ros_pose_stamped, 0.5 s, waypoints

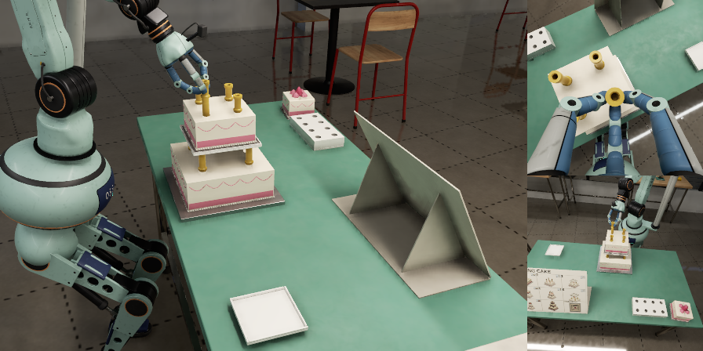R 334 -70 323, 55 -5 -83, -51 -81 -29, 11, tips 0 -16 146, 14 8 147, -8 4 144. Base. Camera 510 -1309 779, -1 87 -50, 100 2 1
pose: {position: {x: 0.3339, y: -0.0697, z: 0.3229}, orientation: {x: -0.909, y: 0.302, z: -0.280, w: 0.067}}
gripper: {position: 0.0114}
thumb: {thumb_x: 0.0000, thumb_y: -0.0162, thumb_z: 0.1464}
index: {index_x: 0.0136, index_y: 0.0082, index_z: 0.1465}
middle: {middle_x: -0.0078, middle_y: 0.0044, middle_z: 0.1441}
base: {forward: 0.0000, left: 0.0000, turn_left: 0.000}

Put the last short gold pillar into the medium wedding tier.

pose: {position: {x: 0.3330, y: -0.0697, z: 0.2765}, orientation: {x: -0.909, y: 0.302, z: -0.281, w: 0.067}}
gripper: {position: 0.0001}
thumb: {thumb_x: 0.0010, thumb_y: -0.0042, thumb_z: 0.1405}
index: {index_x: 0.0021, index_y: -0.0051, index_z: 0.1375}
middle: {middle_x: -0.0044, middle_y: 0.0019, middle_z: 0.1417}
